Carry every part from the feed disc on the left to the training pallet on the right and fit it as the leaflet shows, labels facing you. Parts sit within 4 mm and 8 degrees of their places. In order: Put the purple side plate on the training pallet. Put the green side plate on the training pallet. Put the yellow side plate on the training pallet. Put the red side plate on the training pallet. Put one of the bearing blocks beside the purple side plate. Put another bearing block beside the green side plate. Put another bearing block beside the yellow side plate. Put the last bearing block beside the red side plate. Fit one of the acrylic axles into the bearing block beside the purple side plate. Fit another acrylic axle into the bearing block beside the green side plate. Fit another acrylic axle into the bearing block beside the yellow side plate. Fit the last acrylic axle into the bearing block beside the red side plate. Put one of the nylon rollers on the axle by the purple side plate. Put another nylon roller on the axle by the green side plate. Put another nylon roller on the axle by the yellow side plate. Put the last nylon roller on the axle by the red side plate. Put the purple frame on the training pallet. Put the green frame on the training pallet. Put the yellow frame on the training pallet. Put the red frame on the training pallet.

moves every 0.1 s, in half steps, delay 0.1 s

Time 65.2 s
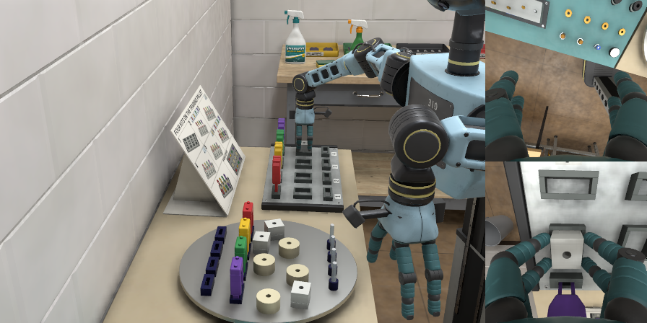C524 R548699725501600500493500400040t519473631i519529631m481528631r481472631e593610674 L555626426500600500482500598112t519566631i519434631m481434631r481566631e631582425

R496394488499498502500
R486392461500492500500
R472404432500486500500
R456416399501480498500
R446426373503476499500
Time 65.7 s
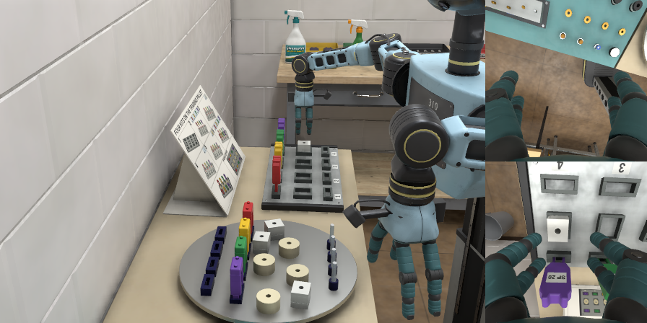C524 R546680720500600500497500400057t519463631i519537631m481537631r481464631e603606674 L556626426500600500482500598112t519566631i519434631m481434631r481566631e631582425

R442442355502472501500e525494495
R441458345500470500500e511500498
R443476339500468500500
R445492336500468500500
R448502333500466500500
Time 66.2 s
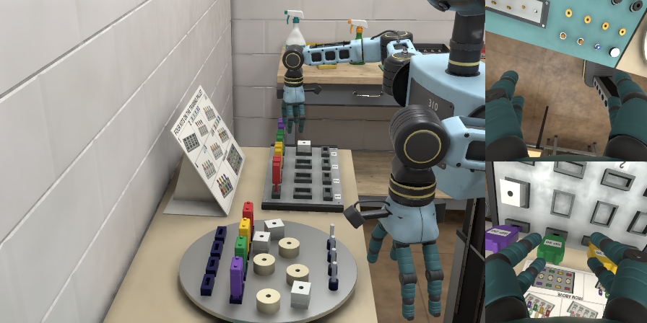C524 R534669691500600503516503401057t519463631i519537631m481537631r481464631e608604673 L556626426500600500482500598112t519566631i519434631m481434631r481566631e631582425

R452506331499466502500
R457506330499466502500
R461506327499468502500
R465506328500466500500
R469508326500466500500
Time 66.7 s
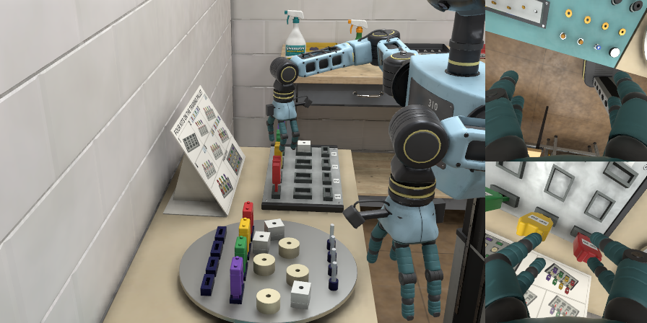C524 R524670656499600504539505408057t519463631i519537631m481537631r481464631e598603674 L555626426500600500482500598112t519566631i519434631m481434631r481566631e631582425

R474512327499466502500
R478516327499466502500
R484520326499466502500e370512464
R488522327499468502500e363510449
R491522326499468502500e361508434
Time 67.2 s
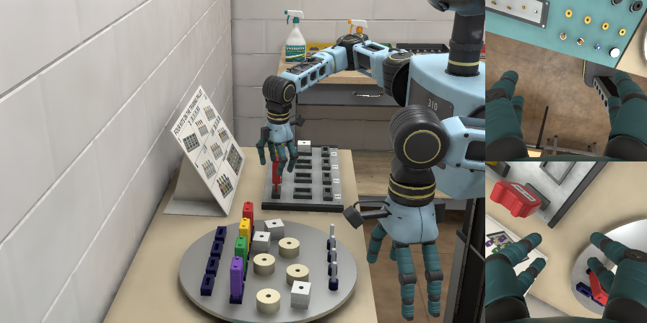C524 R519673620498600505560506420057t519463631i519537631m481537631r481464631e574605670 L555626426500600500482500598112t519566631i519434631m481434631r481566631e631582425

R495524327501466503500
R500524327501466503500
R503524327501466503500
R508524326498468503500
R513524327498468503500e406522362
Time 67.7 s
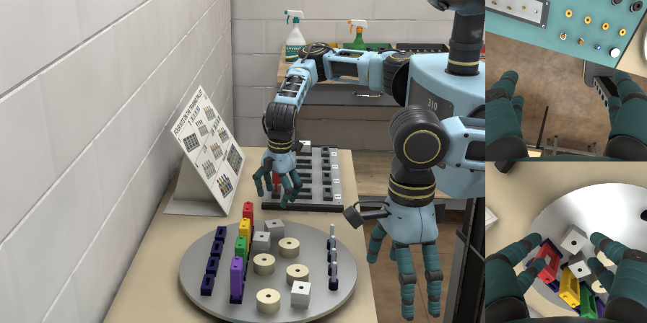C524 R518678584495600506577508436057t519463631i519537631m481537631r481464631e546609651 L555626425500600500482500598112t519566631i519434631m481434631r481566631e631581425

R517524327498468503500e420518352
R521524328498468503500
R525524330498466503500
R528524330498466503500
R531524335499468504500
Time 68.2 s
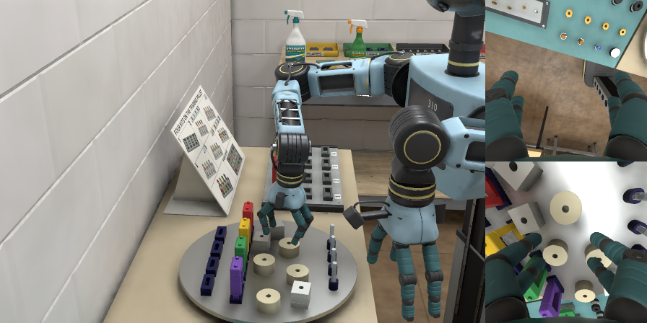C524 R521683548493600505589509456057t519463631i519537631m481537631r481464631e530613620 L555626425500600500482500598112t519566631i519434631m481434631r481566631e631582425

R532522340499470504500
R531518366498474503500
R526514399498480503500e518510400
R518508439e513502439
hold
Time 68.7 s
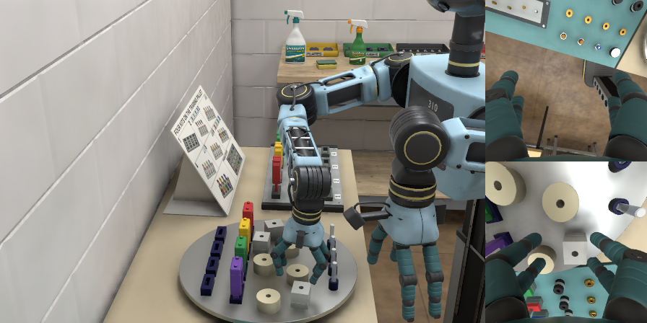C524 R528688517491599504596510474057t519463631i519537631m481537631r481464631e531618591 L556627425500600500482500598112t519566631i519434631m481434631r481566631e631582425

hold
hold
hold
hold
R502512501500498500500t500505500i500495500m500495500r500505500
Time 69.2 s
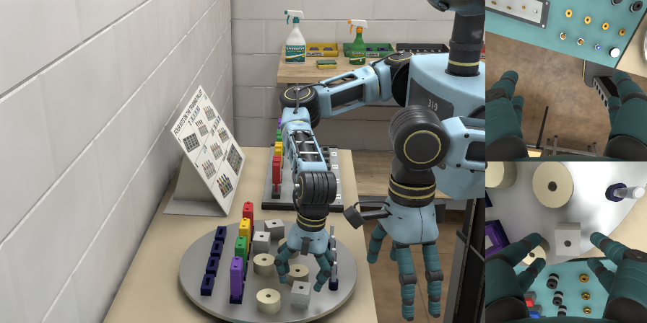C524 R529688513490599503597511476057t519463631i519537631m481537631r481464631e532618587 L555626425500600500482500598112t519566631i519434631m481434631r481566631e631582425

R502524501
R502532501t500505500i500495500m500495500r500505500
R502532501t500505500i500495500m500495500r500505500
R502528504t500505500i500495500m500495500r500505500
R502520504499500502500t500505500i500495500m500495500r500505500
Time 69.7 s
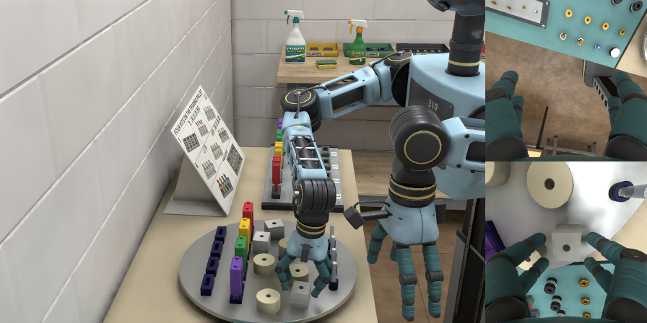C524 R529693513490599503597510477046t519469631i519532631m481532631r481469631e533620586 L555626425500600500482500598112t519566631i519434631m481434631r481566631e631582425

Rt500505500i500495500m500495500r500505500
Rt500505500i500495500m500495500r500505500
R502500501t500505500i500495500m500495500r500505500
Rt500502499i500496499m500496499r500503499
Rt500506498i500488497m500488497r500511497
Rt500511497i500481494m500481494r500518495
Rt500513496i500479493m500480493r500520493
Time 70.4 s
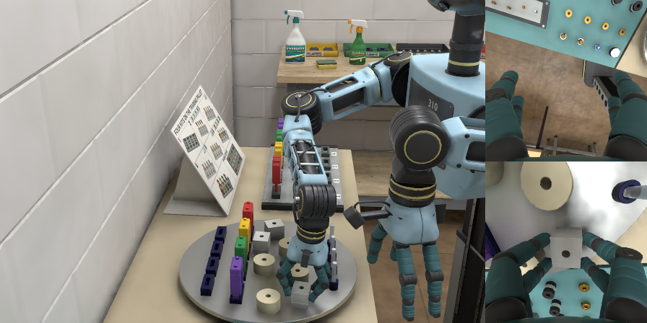C524 R529695513489599503597511477034t519475631i519525631m481525631r481475631e533621586 L555626425500600500482500598112t519566631i519434631m481434631r481566631e631582425

Ri500480493
R501500506r500519494
hold
hold
hold
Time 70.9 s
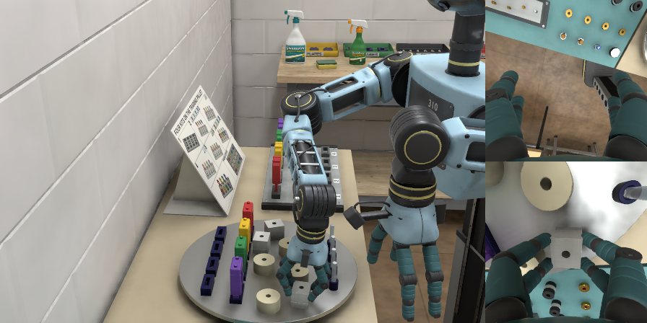C524 R528696513489599503597511477032t519476630i519525631m481525631r481476631e533621586 L556626425500600501482500598112t519566631i519434631m481434631r481566631e631582425

R501470503
R501444506
R498424520500504500500
R495424543498508499500
R485438582498516499500e481466577
R477456618498524499500e484470611
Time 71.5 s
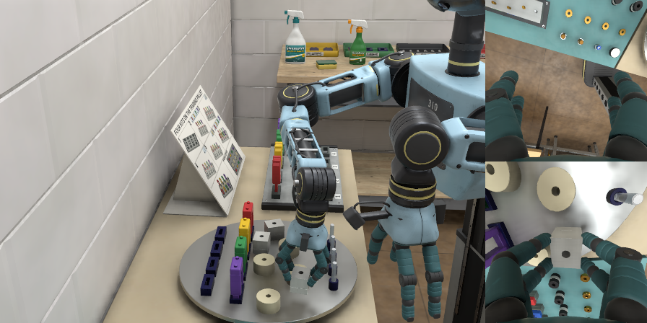C524 R528685516489599502596511476032t519476630i519525631m481525631r481476631e531617590 L555626425500600501482499598112t519566631i519434631m481434631r481566631e631582425

R474468647498532499500e494472639
R476472661499534497500
R481474669499536497500
R485474670499538497500
R488474672499538497500
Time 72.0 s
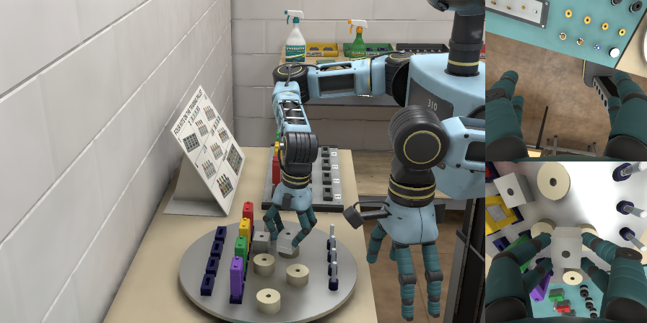C524 R522678544490600502589509456032t519476630i519525631m481525631r481476631e530611619 L555626425500600501482499598112t519566631i519434631m481434631r481566631e632582425

R491474671499538497500
R496474672498538499500
R501474671498538499500
R507476673498538499500
R511476670499538497500
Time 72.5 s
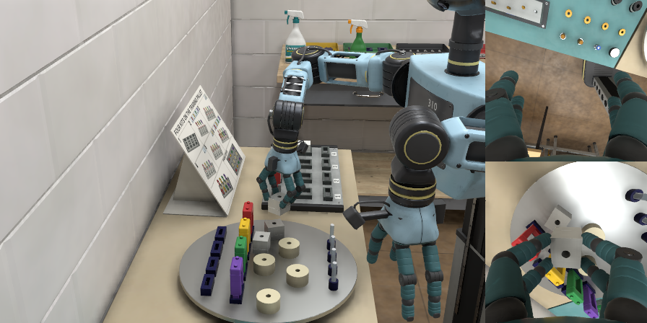C524 R519672579492600502574507433032t519476630i519525631m481525631r481476631e546608651 L555626425500600501482499598112t519566631i519434631m481434631r481566631e632582425

R516474671499538497500
R520474669500538500500
R524474670500538500500
R530476669500538500500
R534476669498538499500e645496522 Le500500500
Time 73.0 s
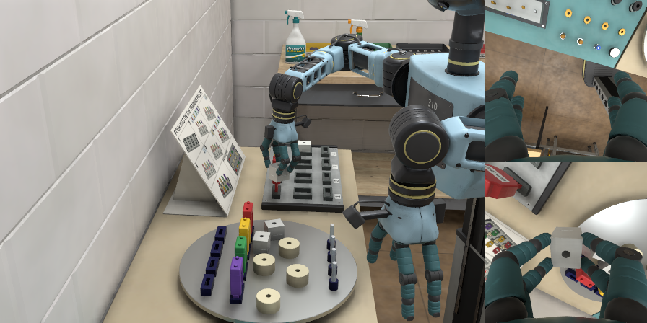C524 R521667615493600502554506416032t519476630i519525631m481525631r481476631e576605671 L555626426500600501482499598112t519566631i519434631m481434631r481566631e631582425

R540478668498538499500
R544482666497538501500
R549486665499538502500
R552486664499538502500e597500487
R554490661500538500500e583506482
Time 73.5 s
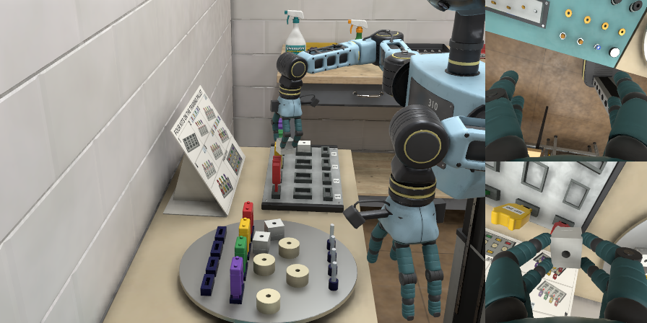C524 R528663650493600501529503404032t519476630i519525631m481525631r481476631e604604674 L556626426500600500482500598112t519566631i519434631m481434631r481566631e631582425

R554510644500534500500
R551536627500530500500
R547574612500526500500
R545604604502524501500e516508494 Le500500500
R547622598502522501500e504512498
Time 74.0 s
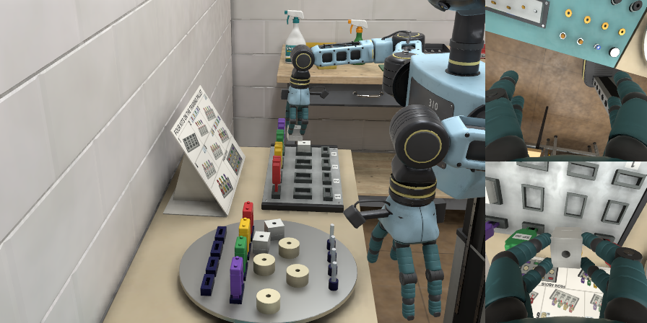C524 R537667679493600501506502400032t519476630i519525631m481525631r481476631e616604671 L556626426500600500482500598112t519566631i519434631m481434631r481566631e631582425

R546624592502522501500e494516501
R540606576502518501500
R532580559502514501500
R519546535
R512522518
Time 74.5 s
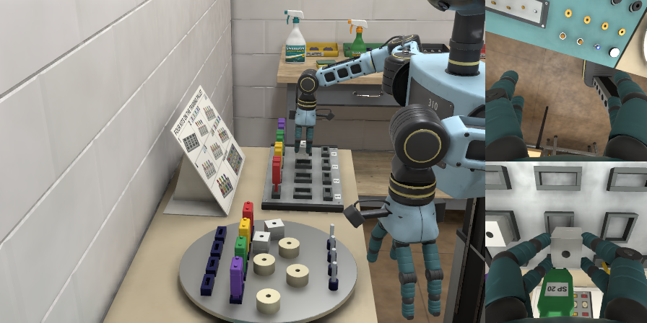C524 R544690697493600501492501400032t519476630i519525631m481525631r481476631e615607671 L556626426500600500482500598112t519566631i519434631m481434631r481566631e631582425

hold
hold
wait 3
R501498498
hold
hold
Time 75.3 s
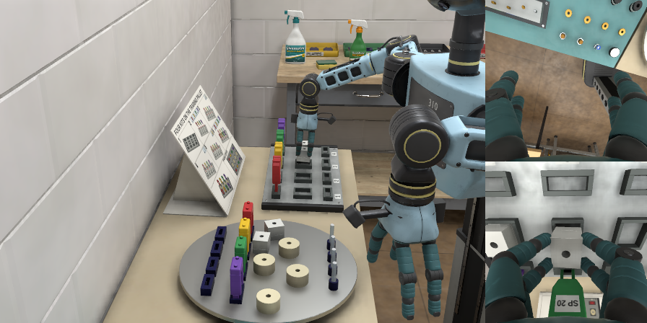C524 R546693699493600502490502400032t519476630i519525631m481525631r481476631e614607671 L556626426500600500482500598112t519566631i519434631m481434631r481566631e631582425

hold
R501500498
R501502498
R501506498500498500500
R501508498
R504508501
R508506503
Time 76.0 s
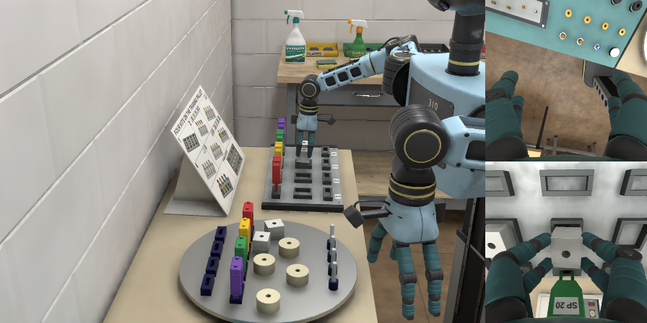C524 R545694699493600502491502400032t519476630i519525631m481525631r481476631e614607672 L556626426500600500482500598112t519566631i519434631m481434631r481566631e631582425

R510502507
R507502505504500498500
R503504499505500496500
R498506496506500492500
R496510495507500490500
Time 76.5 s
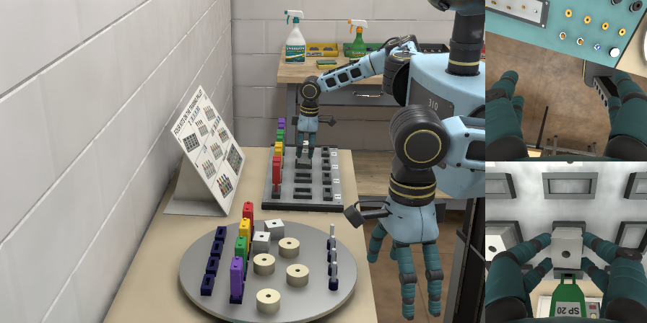C524 R546696699494600504491503400032t519476630i519525631m481525631r481476631e614607672 L556626426500600500482500598112t519566631i519434631m481434631r481566631e631582425

R496510495507500490500
R496512495508500488500
R498512496
R498512496503500495500
R500508500
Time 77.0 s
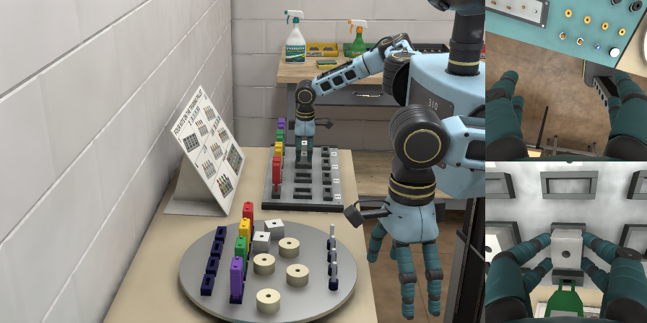C524 R545698699501600508492508401032t519476630i519525631m481525631r481476631e609607673 L556626426500600500482500598112t519566631i519434631m481434631r481566631e631582425

R500504500501500498500
hold
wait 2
Rt500508498i500486496m500486496r500514496
R503500499t500502499i500496499m500496499r500504499
Rt500499500i500501500m500501500r500499500
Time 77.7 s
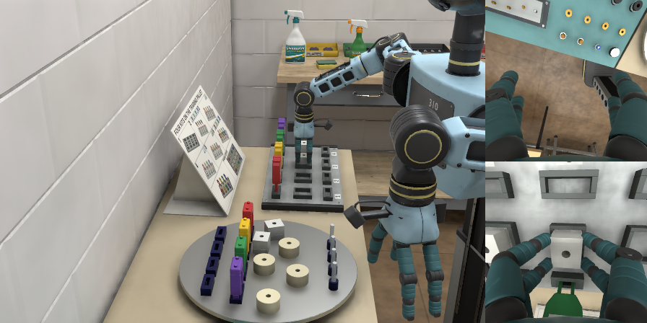C524 R545699699502600509492510401033t519476630i519525631m481525631r481475631e607607673 L556626426500600500482500598112t519566631i519434631m481434631r481566631e631582425

R500496500t500497500i500503500m500503500r500497500
R500482500t500495500i500505500m500506500r500495500
R501460498t500487500i500512500m500513500r500487500
R502428497t500490501i500510500m500510500r500490500e535496492
R501406488m500506500e537496492
R494408467497498501500i500502500
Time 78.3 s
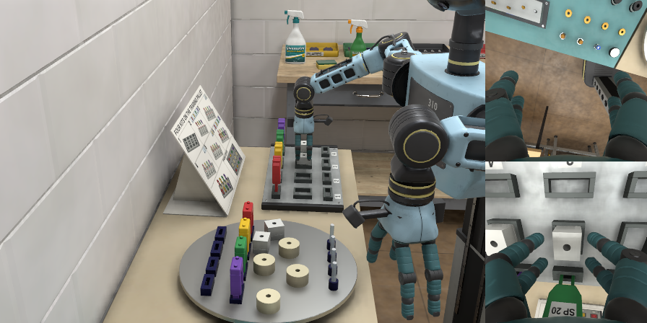C524 R545693698502600509492509401055t519464631i519535631m481536631r481465631e610606673 L555626426500600500482500598112t519566631i519434631m481434631r481566631e631582425

R484426438494494501500
R473444401492492502500
R465454371490490500500
R462460355488488499500e485502504
R460462346486486500500e475506507
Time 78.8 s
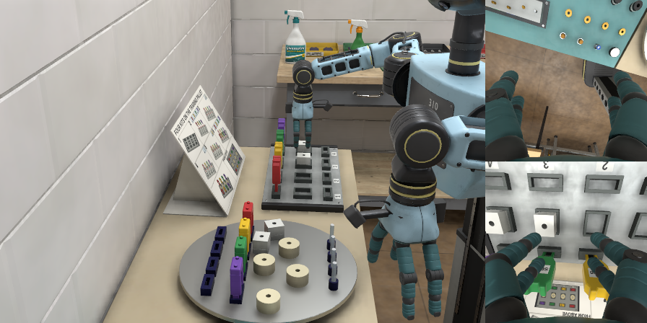C524 R541678684501600506495506400058t519462631i519537631m481537631r481463631e614604672 L556626426500600500482500598112t519566631i519434631m481434631r481566631e631582425

R460464343486486500500e459506510
R460466343486486500500e446506511
R460468343486486500500
R458472342486486500500
R458488342486488500500
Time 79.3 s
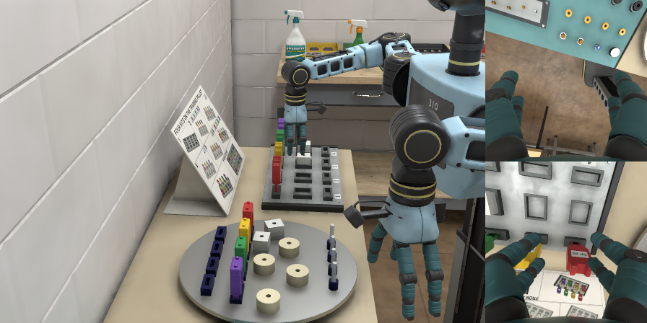C524 R533671651501600498505498400058t519462631i519537631m481537631r481463631e606605673 L556626426500600500482500598112t519566631i519434631m481434631r481566631e631582425

R460506343486488500500
R460530346486488500500
R462546347486486500500
R462556350486486500500
R464558351486488500500
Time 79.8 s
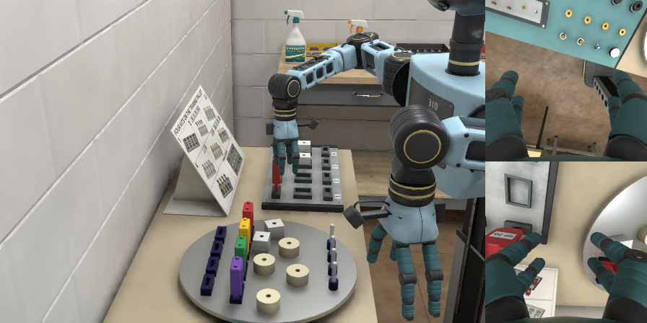C524 R525673619502599490514490402058t519462631i519537631m481537631r481463631e582605672 L555626426500600500482500598112t519566631i519434631m481434631r481566631e631582425

R465558354487488501500e367514440
R466556360487490501500e377514432
R472546381489490502500
R479534410492492502500
R489520446
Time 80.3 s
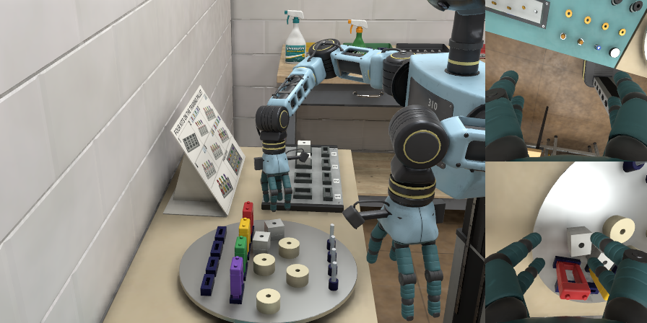C524 R518685589505598483522482404058t519462631i519537631m481537631r481463631e555608660 L555626425500600500482500598112t519566631i519434631m481434631r481566631e631582425

hold
R500502493497500501500
R501500498
hold
hold
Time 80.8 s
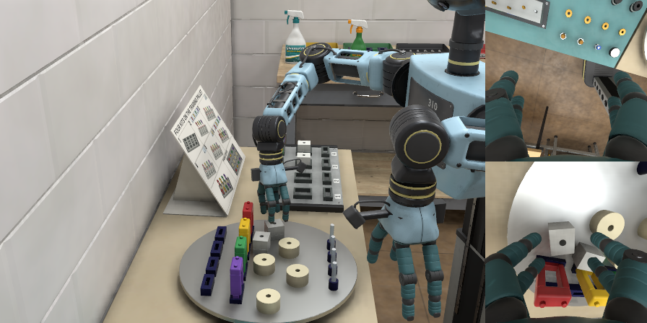C524 R516687582505598480524480405058t519462631i519537631m481537631r481463631e550609656 L556626426500600500482500598112t519566631i519434631m481434631r481566631e632582425

R502514501t500505500i500495500m500495500r500505500
R502530501499500502500
R502540501t500505500i500495500m500495500r500505500
R503540502t500505500i500495500m500495500r500505500
R503532502t500505500i500495500m500495500r500505500
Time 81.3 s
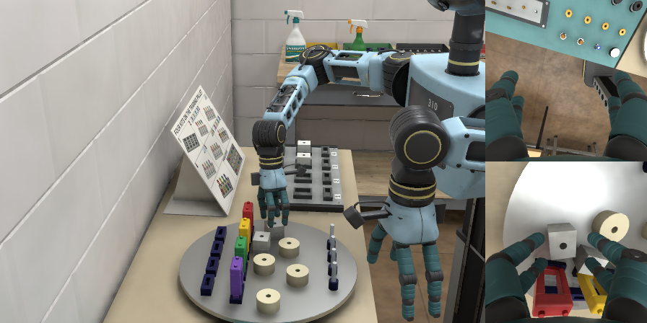C524 R516691582505598480524479405050t519467631i519533631m481533631r481467631e550611655 L555626425500600500482500598112t519566631i519434631m481434631r481566631e631582425

R503524502t500505500i500495500m500495500r500505500
R502514501t500505500i500495500m500495500r500505500
Rt500506500i500495500m500495500r500504500
Rt500500499i500495500m500495500r500505500
Rt500503499i500496499m500497499r500503500
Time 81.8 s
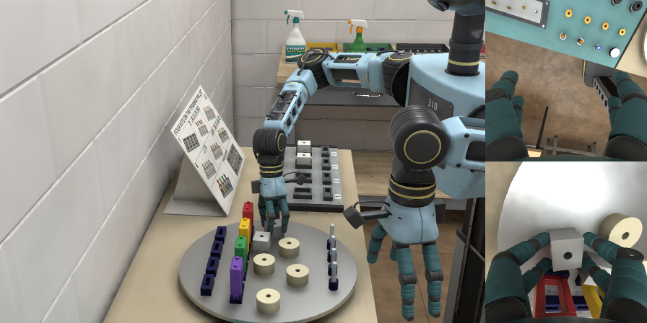C524 R516696582505598480524479405036t519474631i519527631m481527631r481473631e549612654 L555626425500600500482500598112t519566631i519434631m481434631r481566631e631582425

Rt500508498i500489497m500489497r500510498
Rt500513497i500482495m500482495r500517495
Rt500514496i500480493m500480493r500520493
R502494501m500481494r500519494
R502470501
R504442505
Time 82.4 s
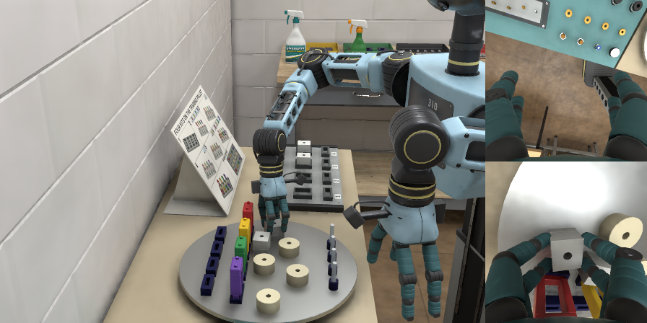C524 R516696582505598480524479405033t519476631i519525631m481525631r481475631e549612654 L555626425500600500482500598112t519566631i519434631m481434631r481566631e631582425

R508426520500502500500
R517428543501504498500
R532444580504508498500
R547464615504512498500
R561478641505516496500
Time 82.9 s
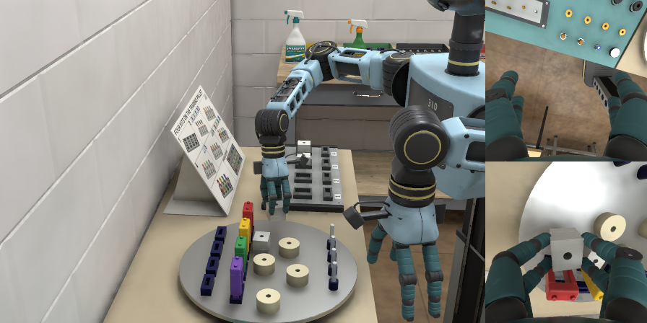C524 R518684588504598480522480404033t519476631i519525631m481525631r481475631e556608661 L555626425500600501482499598112t519566631i519434631m481434631r481566631e632582425

R569484654505518496500
R574488658506518495500
R575494659506518495500e659490527
R571506658506518495500e647494512 Le497498501
R567518660506518495500e632498499
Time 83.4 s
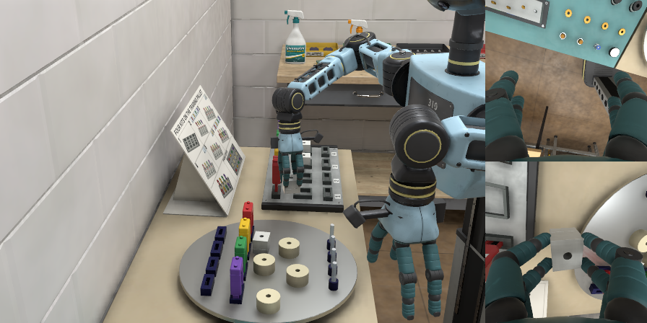C524 R531680620504598483510483402033t519476631i519525631m481525631r481475631e587605673 L556626426500600500482500598112t519566631i519434631m481434631r481566631e631582425

R559528662505518493500
R552534664505518493500
R542538665506518495500
R529542659506516495500e521498498
R520548630505512496500e499504502
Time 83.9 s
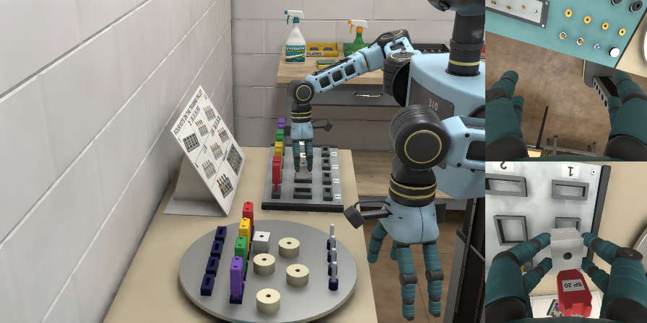C524 R541686653505599485496485401033t519476631i519525631m481525631r481475631e608604673 L556626426500600501482500598112t519566631i519434631m481434631r481566631e631581425

R511548593504510498500e486508503 Le501504498
R506536555e486506503
hold
hold
hold
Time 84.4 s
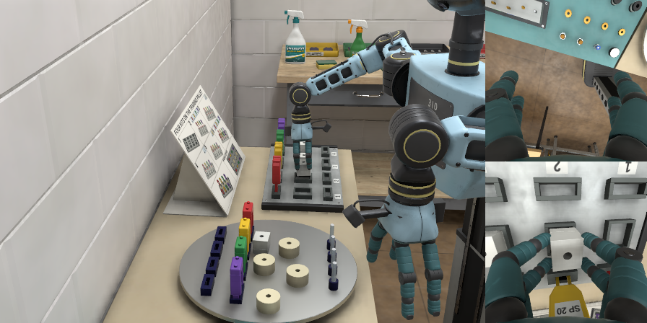C524 R543694672506599486489486402033t519476631i519525631m481525631r481475631e607605673 L555626426500600500482500598112t519566631i519434631m481434631r481566631e631582425

R502498501503500499500
hold
hold
hold
R503500499
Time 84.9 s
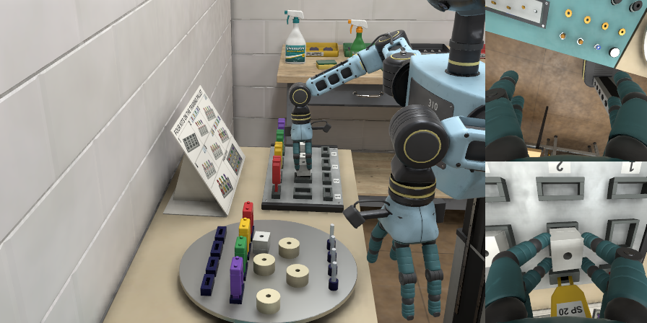C524 R543694672506599487489488401033t519476631i519525631m481525631r481475631e607605673 L555626426500600500482500598112t519566631i519434631m481434631r481566631e631582425

R503502499500498500500
R503506499500496500500
R502510501
R500510500
R496506495
R495502494499500502500
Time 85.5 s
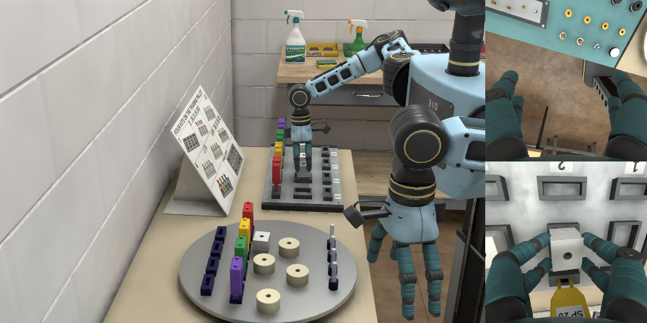C524 R543696673507599487491488401033t519476631i519525631m481525631r481475631e606605673 L556626426500600500482500598112t519566631i519434631m481434631r481566631e631582425

R496502495498500503500
R501504498497500505500
R506506502495500507500
R508510503494500508500
R507512505493500510500
